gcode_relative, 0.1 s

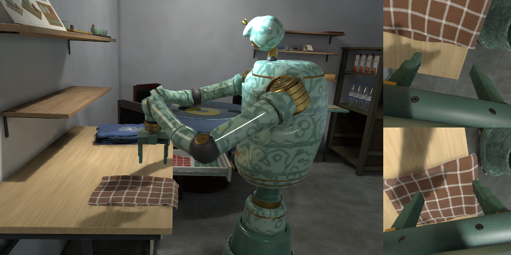R 485 -113 986, 1 1 -100, -100 -1 -1, 81. L 486 107 985, 0 -1 -100, -100 -1 0, 81. Base. Camera 383 1140 1397, -3 -97 -26, -100 2 5

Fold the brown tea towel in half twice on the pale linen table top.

G4 P0
